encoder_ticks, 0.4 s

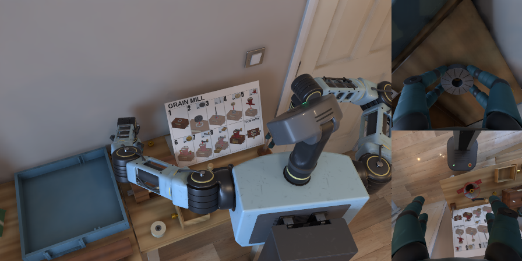R joints 97 33 -63 130 115 -109 13, 274 -79 381, 0 0 -100, 0 100 0, 112, tips 19 -66 131, 19 66 131, -19 66 131, -19 -66 131. L joints 66 55 -92 57 -90 64 -23, 511 464 21, 0 0 -100, 91 -42 0, 31, tips 20 24 129, 19 -23 130, -19 -28 130, -19 28 130. Torso joints 823. Base. Camera -388 331 1274, 63 -9 -77, -13 -99 2
3148,2419,1331,3532,3359,810,2201,112,19,-66,131,19,66,131,-19,66,131,-19,-66,131,2794,2671,1004,2691,1026,2776,1787,31,20,24,129,19,-23,130,-19,-28,130,-19,28,130,823,0,0,2048

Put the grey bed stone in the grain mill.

3148,2419,1332,3534,3359,811,2202,112,19,-66,131,19,66,131,-19,66,131,-19,-66,131,2855,2754,1013,2829,1002,2844,1812,16,19,-1,118,19,16,108,-19,16,107,-19,-16,107,823,0,0,2048
